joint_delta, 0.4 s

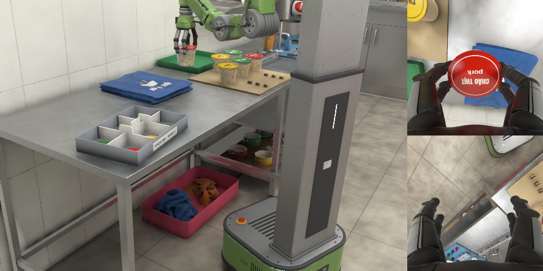R joints 56 -27 95 50 105 165 -17, 296 -510 209, 0 0 -100, 40 91 0, 126, tips 18 -74 147, 18 74 147, -18 74 147, -18 -74 147. L joints 0 -12 76 55 105 165 44, 502 198 185, 1 0 -100, -49 87 -1, 75, tips 18 48 147, 18 -44 147, -18 -44 147, -18 43 147. Torso joints 742. Base. Camera -1074 1273 610, 73 -55 -40, -59 -81 2

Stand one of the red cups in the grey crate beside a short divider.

R499500499502500499501500i500500500m500500500 L663366607518514479354485t500484499i500528495m500527495r500473495 B500500500
